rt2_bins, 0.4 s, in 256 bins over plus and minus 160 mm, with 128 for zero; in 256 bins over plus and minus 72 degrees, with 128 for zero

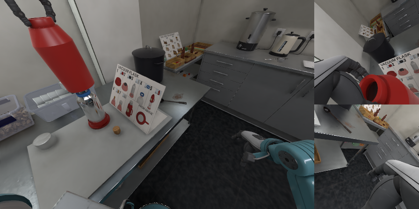R 428 -266 123, 0 0 -100, 100 0 0, 96, tips 15 -12 123, 21 106 124, 4 106 125. L 471 488 541, 4 -1 -100, -100 2 -4, 60, tips 16 -9 124, 22 -84 125, 4 -85 125. Base. Head 14 43. Camera 147 21 574, 71 18 -68, 25 -97 0

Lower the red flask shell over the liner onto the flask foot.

0 128 128 128 128 128 128 0 128 128 128 128 128 128 128 128 128 132 129 122 128 132 129 134 128 128 128 128 128 128 128 128 128 128 128 128 128 128
